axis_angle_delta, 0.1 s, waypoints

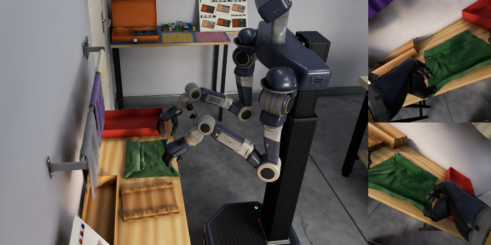R 450 -123 61, 5 16 -99, 100 0 5, 26, tips 15 26 124, 21 67 125, 4 67 126, -13 68 121, -27 69 109. L 441 81 61, 7 -15 -99, -99 -10 -5, 26, tips 15 -26 124, 21 -67 125, 4 -67 125, -12 -68 121, -28 -70 109. Base. Camera 557 1322 1057, -11 -83 -54, -99 12 1

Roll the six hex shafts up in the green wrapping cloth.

right position: 0.1 0.0 -2.3; gripper: 2.6; thumb: 0.0 0.0 0.0; index: 0.0 0.0 0.0; middle: 0.0 -0.1 0.0; little: 0.0 0.0 0.0
left position: 0.1 0.0 -2.3; rotation: 0.38 -0.18 -0.91 0.1; gripper: 2.7; thumb: 0.0 0.1 0.0; index: 0.0 0.0 -0.1; middle: 0.0 0.0 0.0; ring: -0.1 0.1 0.0; little: 0.0 0.0 0.0
base: 0.0 0.0 0.0
